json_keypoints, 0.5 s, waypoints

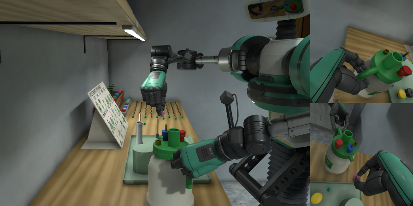R 441 -50 258, -10 5 -99, 53 85 -1, 3, tips 16 33 124, 16 58 126, 7 44 67, -10 41 60, -22 40 55. L 415 193 181, -6 -82 -57, -98 -5 17, 21, tips 15 -29 124, 24 -65 125, 6 -65 125, -10 -41 66, -22 -40 59. Base. Camera 622 859 474, -17 -96 -20, -98 17 1
{"right": {"points": [453.6, -56.0, 377.5, 435.4, -60.0, 258.4, 447.5, -40.5, 258.1], "thumb": [15.6, 33.3, 124.2], "index": [16.0, 58.4, 126.2], "middle": [6.5, 44.1, 67.3], "ring": [-9.7, 41.0, 60.3], "little": [-21.5, 40.0, 54.8]}, "left": {"points": [421.8, 291.6, 249.2, 394.4, 192.4, 184.1, 434.7, 194.4, 177.1], "thumb": [15.5, -28.9, 124.4], "index": [23.9, -64.6, 125.1], "middle": [5.9, -65.0, 125.1], "ring": [-9.7, -40.6, 66.0], "little": [-21.8, -39.5, 59.2]}, "base": [0.0, 0.0, 0.000]}

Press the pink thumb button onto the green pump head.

{"right": {"points": [546.1, -108.5, 313.1, 493.9, -92.9, 205.7, 503.4, -75.3, 205.5], "thumb": [15.5, 39.3, 123.2], "index": [16.7, 53.2, 124.7], "middle": [6.5, 44.1, 67.4], "ring": [-9.8, 41.0, 60.2], "little": [-21.2, 40.0, 54.9]}, "left": {"points": [422.4, 291.6, 248.9, 394.9, 192.4, 183.8, 435.2, 194.4, 176.8], "thumb": [15.2, -28.4, 123.8], "middle": [5.9, -65.4, 125.1], "ring": [-9.7, -40.7, 65.5], "little": [-21.7, -39.5, 59.2]}, "base": [0.1, 0.1, 0.000]}
